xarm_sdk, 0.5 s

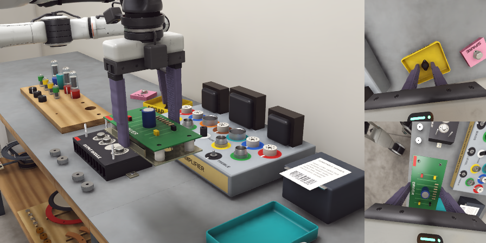R 513 -164 1003, 0 0 -100, 90 43 0, 92. L 625 451 846, 9 4 -100, -34 94 0, 38. Camera 467 -850 1288, 14 92 -36, 99 -16 -3
right.set_servo_cartesian([513.4, -164.1, 1002.7, 180.0, 0.0, 115.3])
right.set_gripper_position(609)
left.set_servo_cartesian([624.6, 451.0, 845.7, 179.9, 5.6, -159.8])
left.set_gripper_position(253)

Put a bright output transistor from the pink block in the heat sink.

right.set_servo_cartesian([513.0, -163.9, 1004.6, 180.0, 0.0, 115.3])
right.set_gripper_position(542)
left.set_servo_cartesian([622.7, 453.7, 883.0, 179.6, 6.1, -161.9])
left.set_gripper_position(235)
